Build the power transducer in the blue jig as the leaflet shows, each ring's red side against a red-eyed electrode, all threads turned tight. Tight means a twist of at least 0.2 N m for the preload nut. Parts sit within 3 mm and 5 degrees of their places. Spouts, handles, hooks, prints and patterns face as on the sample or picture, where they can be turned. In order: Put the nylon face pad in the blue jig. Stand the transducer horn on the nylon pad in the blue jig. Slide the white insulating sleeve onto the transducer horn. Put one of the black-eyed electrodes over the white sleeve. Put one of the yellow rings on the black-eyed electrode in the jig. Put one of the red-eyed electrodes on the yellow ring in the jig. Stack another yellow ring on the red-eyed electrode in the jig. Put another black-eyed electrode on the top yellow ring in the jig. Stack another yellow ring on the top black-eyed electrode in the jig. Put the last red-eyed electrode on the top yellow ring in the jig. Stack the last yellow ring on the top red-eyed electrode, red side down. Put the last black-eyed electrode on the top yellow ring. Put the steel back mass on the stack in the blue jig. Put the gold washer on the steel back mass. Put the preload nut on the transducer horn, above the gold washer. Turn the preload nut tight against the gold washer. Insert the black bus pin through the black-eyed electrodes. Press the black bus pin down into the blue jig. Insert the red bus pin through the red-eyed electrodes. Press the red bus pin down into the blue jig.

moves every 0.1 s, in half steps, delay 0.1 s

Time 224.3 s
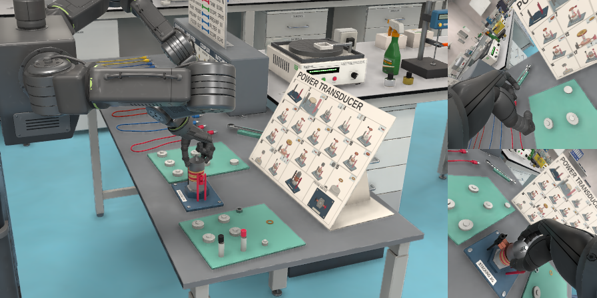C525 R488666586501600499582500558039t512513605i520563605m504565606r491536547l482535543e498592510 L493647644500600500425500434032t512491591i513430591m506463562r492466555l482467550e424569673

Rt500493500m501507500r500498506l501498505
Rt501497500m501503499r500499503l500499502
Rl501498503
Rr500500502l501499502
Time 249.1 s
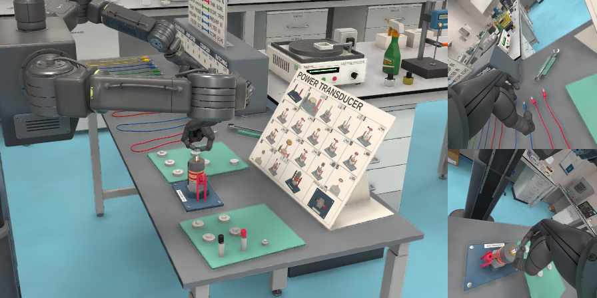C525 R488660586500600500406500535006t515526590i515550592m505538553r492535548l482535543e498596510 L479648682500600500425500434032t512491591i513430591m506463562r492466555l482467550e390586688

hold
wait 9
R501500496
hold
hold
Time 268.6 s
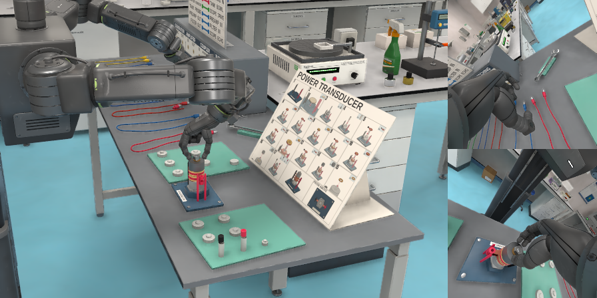C525 R488662585498600501400498501026t513520605i520559605m505559605r492534555l482532550e497592521 L479647682500600500425500433032t512491591i513430591m506463562r492466555l482467550e390586689

hold
Rt500505500i500494500m500494500
Rt500505500i500494500m500494500
Rt500505500i500494500m500494500
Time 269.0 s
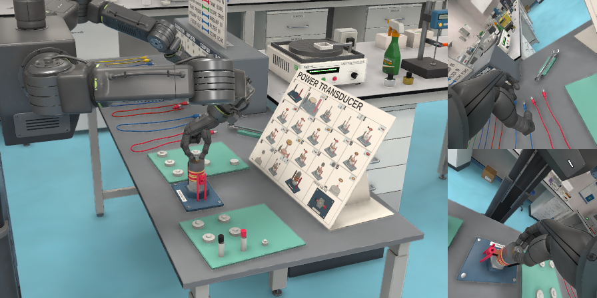C525 R488662585498600501400498501013t513526605i520551606m505552606r492534555l482532550e497592521 L479647682500600500425500433032t512491591i513430591m506463562r492466555l482467550e390586689

Rt500500499i500494500m500499500
Rt500503499i499498499m500498499
Rt500510497i499497498m500495497r500500499
Rt501516496i498495498m499493497r500500497l500500498
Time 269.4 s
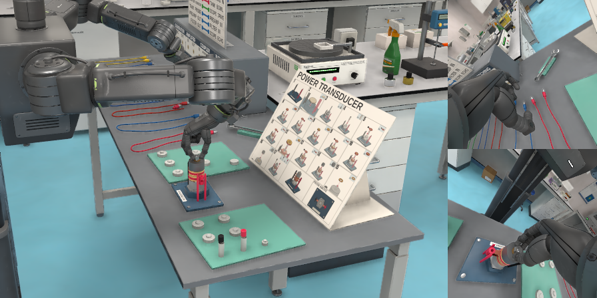C525 R488662585498600501400498501011t513526605i520548606m505551606r492534555l482532550e497592521 L479647682500600500425500433032t512491591i513430591m506463562r492466555l482467550e390586689

Rt501514496l501500498
R498498498500514500500t501512496
R498498498500534500500m500493497r500500498l501501498
R498498498500568500500r500500498e502494447
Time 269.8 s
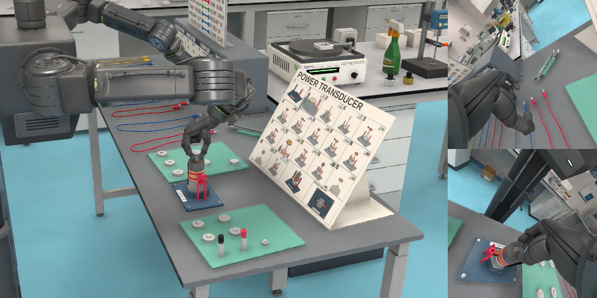C525 R488662585498600500400498504009t513528605i520548606m505550606r492534553l483533548e497592520 L479648682500600500425500433032t512491591i513430591m506463562r492466555l482467550e390586688

R498500498500602500500
R498500498500626500500t500512497r500500498l500500498e496470409
R498498498502638500500
R498498498502640500500t500514496i499493498m500492497r500500498l500500498
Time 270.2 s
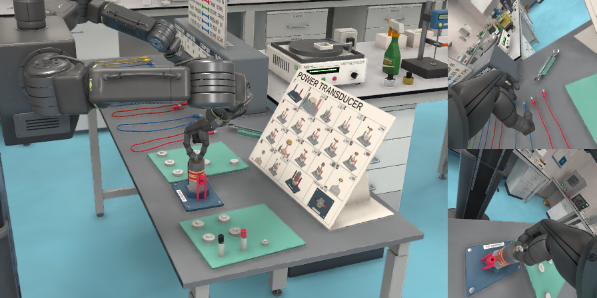C525 R488662585499600500415499553009t513528605i520548606m505550606r492534551l483533546e498590510 L479647682500600500425500433032t512491591i513430591m506463562r492466555l482467550e390586689

R498500498502638500500t501516494i499493497r500500498e481414462
R498498500504618501500m499491496r500501498l500501499
R500498500506590501500l500501499e474386546
R494498499505560503500e476406556
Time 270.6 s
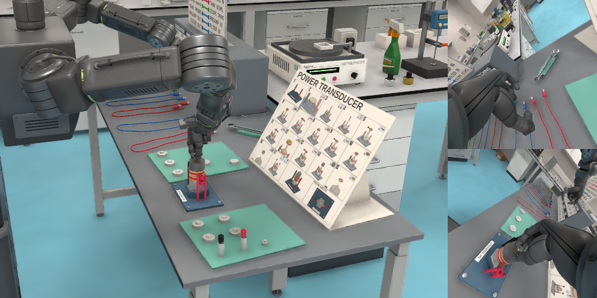C525 R488662586501600501475500597008t512528605i520548605m505550606r492534548l482534544e494573505 L479647682500600500425500433032t512491591i513430591m506463562r492466555l482467550e390587689

R488498498501542504500m500491496r500501499l500501499e496488499
R493498496501538504500e510556449
R499498496502540500500e516592422
R505498495502542498500
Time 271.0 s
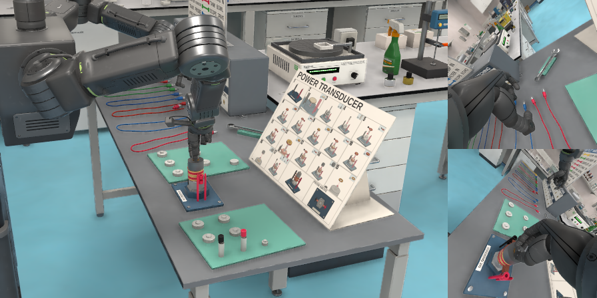C525 R486662586499600501493499600008t512528604i520547605m505550606r492535547l482535543e493571505 L479648682500600500425500433032t512491591i513430591m506463562r492466555l482467550e390587688

R505498497501544496500
R500500500498566498500
R500500500498596498500
R502498500500624498500e513590517
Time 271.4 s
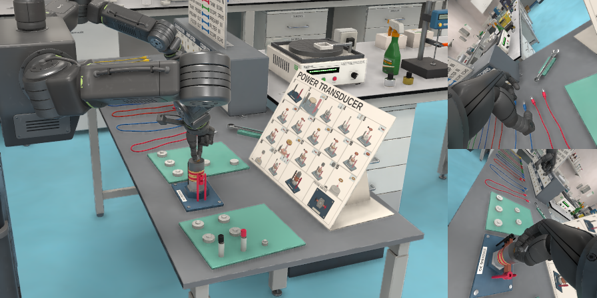C525 R487662585500600500520499598008t512528604i520547605m505551606r492535547l482535543e495583497 L479647682500600500425500433032t512491591i513430591m506463562r492466555l482467550e390587688

R504498499503640496500e516564562
R502498500505646497500e515518609
R500498502502648498500e506440662 Le500500500
R500498500501648496500e482376702
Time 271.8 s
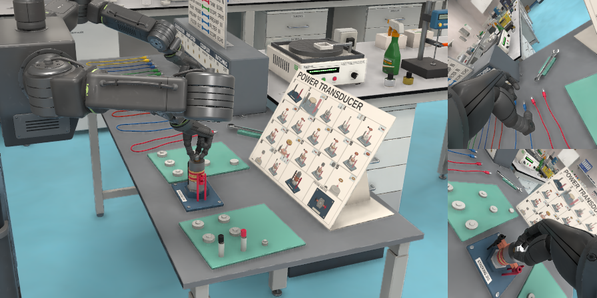C525 R487663586500600500579500561008t512528604i520547605m505551606r492535547l482535543e497594502 L479647682500600500425500433032t512491591i513430591m506463562r492466555l482467550e390587689

R503496496499648496500t503515495r499501499e453352713
R505496495497650493500e432372696
R504496493497650495500e424410666
R501496494497650495500e428444634
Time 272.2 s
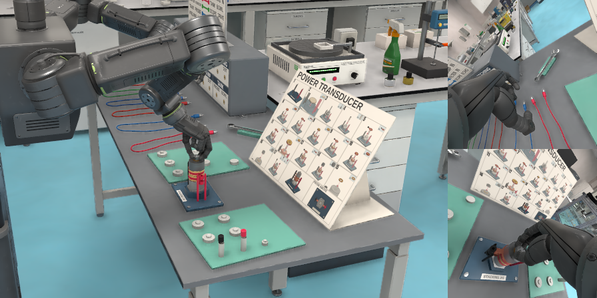C525 R488663586500600500599500488008t512528604i520547605m505551605r491536547l482535543e493575532 L479648682500600500425500433032t512491591i513430591m506463562r492466555l482467550e390586688

R501496494496648497500e438468606
R499496496498630500500e451484580
R498496498498606500500e464494556
R496496499500570500500
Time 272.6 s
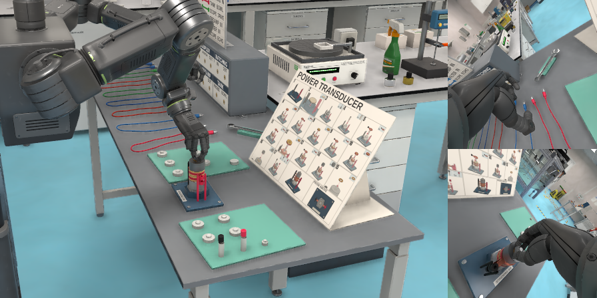C525 R488663585501600499565498424008t513528604i520547605m505550605r491536547l482535543e483568550 L479647682500600500425500433032t512491591i513430591m506463562r492466555l482467550e390586688

hold
R496498497500516500500
hold
hold
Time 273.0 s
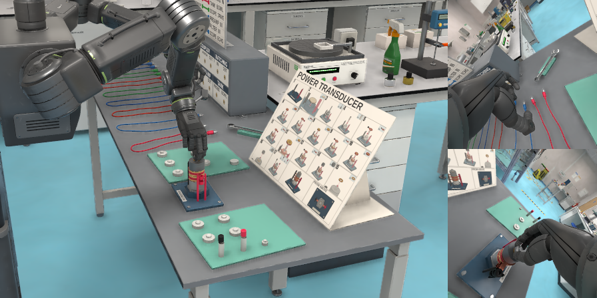C525 R488663586501600498546498411008t513528604i520547605m505550606r491536547l482535543e481568553 L479647682500600500425500433032t512491591i513430591m506463562r492466555l482467550e390587688

hold
R498496498500494500500t501510497i499496499m500494498
R499496496500486500500t500502500i500499500m500499500
R499496496500466500500t500499500i500501500m500501500e506498489
R499496496500442500500t500499500i500501500m500501500e515502478
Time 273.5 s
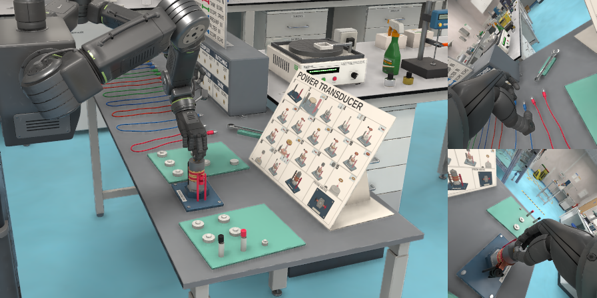C525 R488662586501600498548498412010t513527605i520548606m505551606r491536547l482535543e481568553 L479648682500600500425500433032t512491591i513430591m506463562r492466555l482467550e390587688

R499498496500408500500t500499499i500502499m500502499e529506457
R498498498500380500500t500498500i500503500m500503500e529498447
R498498498500358500500t499493500i500509500m500507500r500499502l500499502
R496498499500348500500t498493499m500506500r500499503l500499503e530484422
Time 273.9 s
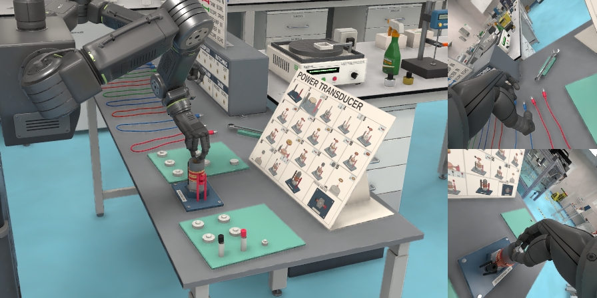C525 R488662585501600498578498438015t514524605i521550605m505553605r491536547l482535543e484568548 L479648682500600500425500433032t512491591i513430591m506463562r492466555l482467550e390586688

R492498498500344500500t498494499r500498506l501498503e544504391
R492500498502342500500t499499500r500500504l501499504e552522362
R493500496502342500500t500501500r500500502l500500503e554546331
R495500495502342500500t500502500r500500502e543564315
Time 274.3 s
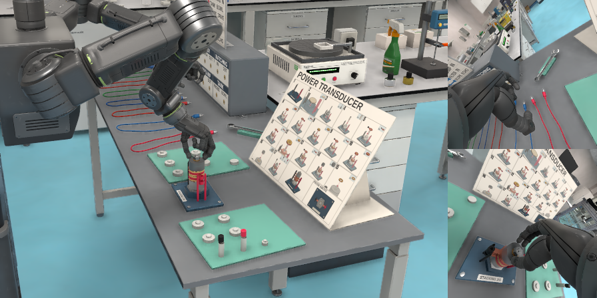C525 R488662586501600499597499524028t512518604i521558605m505559605r491534552l482533547e492568528 L479647682500600500425500433032t512491591i513430591m506463562r492466555l482467550e390586688

R495498493502342500500i499500500l500500501e527570314
R497498493502348498500l500500501e511556345
R499496494505376497500r500500502e500532398
R501496496506410499500e495508442
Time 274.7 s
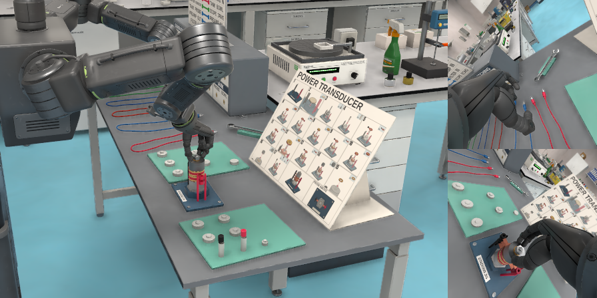C525 R487663585500600499557501582027t512519604i520558605m505559605r491534553l482533549e495576508 L479647682500600500425500434032t512491591i513430591m506463562r492466555l482467550e390587688

R500496498506438499500l501500501
R500498500504452501500e495480505
R500498500502458500500
R498498500502460500500l500499501
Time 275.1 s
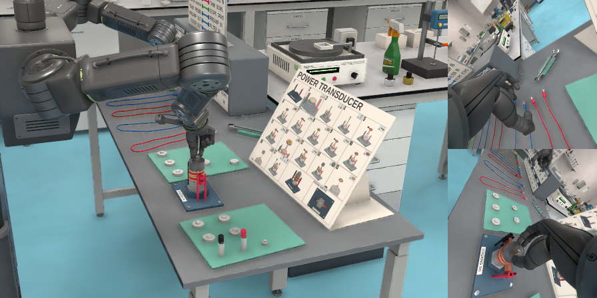C525 R487662585501600501517499598027t512519604i520558605m505559605r491534555l482533550e494576501 L479647682500600500425500433032t512491591i513430591m506463562r492466555l482467550e390587688

R496500497500460502500e484434560
R502498498500462500500e485446556
R506498499500466498500e496486520
R504496503503468496500e510534482
